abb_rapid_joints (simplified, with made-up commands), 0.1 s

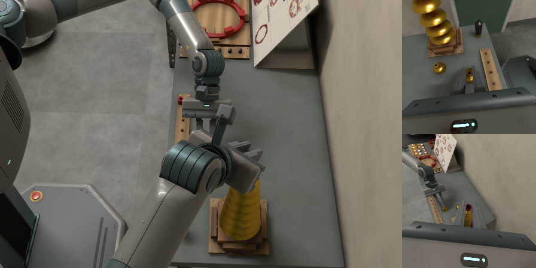R joints 107 46 -82 105 -79 62 8, 660 -109 367, 41 58 -71, 82 -57 0, 17. L joints 77 46 -92 107 -74 44 -42, 570 65 39, 0 -70 -71, -100 0 0, 18. Torso joints 597. Base. Camera 581 -589 1134, -2 56 -83, 100 3 0
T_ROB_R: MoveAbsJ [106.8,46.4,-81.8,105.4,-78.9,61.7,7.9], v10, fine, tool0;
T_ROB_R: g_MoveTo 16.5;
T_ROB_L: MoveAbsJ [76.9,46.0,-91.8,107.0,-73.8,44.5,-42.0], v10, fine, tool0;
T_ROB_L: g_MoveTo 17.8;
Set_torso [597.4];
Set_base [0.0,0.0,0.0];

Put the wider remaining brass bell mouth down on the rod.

T_ROB_R: MoveAbsJ [105.7,46.8,-82.2,106.5,-80.1,60.6,8.2], v50, fine, tool0;
T_ROB_R: g_MoveTo 10.7;
T_ROB_L: MoveAbsJ [78.7,46.2,-91.2,107.8,-73.1,45.8,-40.5], v80, fine, tool0;
T_ROB_L: g_MoveTo 9.9;
